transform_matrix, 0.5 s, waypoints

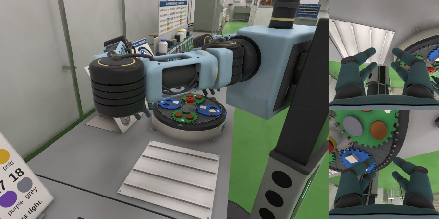R 320 -91 125, -33 -6 -94, 18 -98 -1, 38, tips 19 -27 131, 19 27 131, -19 27 131, -19 -27 131. L 303 309 156, -25 -23 -94, 68 -74 0, 34, tips 19 25 131, 19 -25 131, -19 -25 131, -19 25 131. Base. Camera -222 680 503, 66 -58 -47, -65 -76 3
right matrix: 0.925 0.182 -0.334 0.320 0.173 -0.983 -0.056 -0.091 -0.339 -0.006 -0.941 0.125; gripper: 0.038; thumb: 0.019 -0.027 0.131; index: 0.019 0.027 0.131; middle: -0.019 0.027 0.131; ring: -0.019 -0.027 0.131
left matrix: 0.692 0.676 -0.253 0.303 0.635 -0.737 -0.234 0.309 -0.344 0.002 -0.939 0.156; gripper: 0.034; thumb: 0.019 0.025 0.131; index: 0.019 -0.025 0.131; middle: -0.019 -0.025 0.131; ring: -0.019 0.025 0.131
base: 0.000 0.000 0.000

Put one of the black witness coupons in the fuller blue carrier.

right matrix: 0.852 -0.422 -0.310 0.393 -0.399 -0.906 0.139 -0.227 -0.340 0.005 -0.941 0.072
left matrix: 0.693 0.676 -0.253 0.303 0.634 -0.737 -0.234 0.309 -0.345 0.001 -0.939 0.156; thumb: 0.019 0.026 0.131; middle: -0.019 -0.024 0.130; ring: -0.019 0.024 0.131
